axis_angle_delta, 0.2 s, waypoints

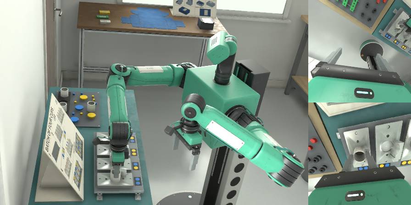R 603 111 83, 0 0 -100, -33 -94 0, 41. L 474 381 336, 0 0 -100, 0 -100 0, 110. Camera 1174 1302 1228, -44 -74 -51, -89 45 12

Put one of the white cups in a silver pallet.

right position: 0.0 0.0 0.1; rotation: 0.70 0.35 -0.62 0.6; gripper: 5.4
left position: 0.0 0.0 0.0; rotation: 0.65 -0.75 0.09 0.1
